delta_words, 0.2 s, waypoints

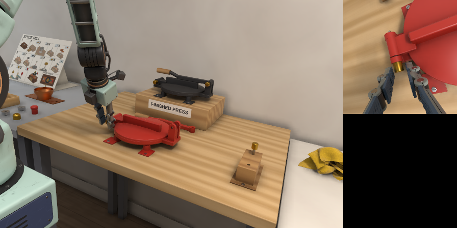R -201 355 845, 3 89 46, 87 21 -45, 27. Base. Camera 406, 3 34 94, 100 -9 0

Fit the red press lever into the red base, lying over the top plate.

R right 5 up 35 near 12 B500500500
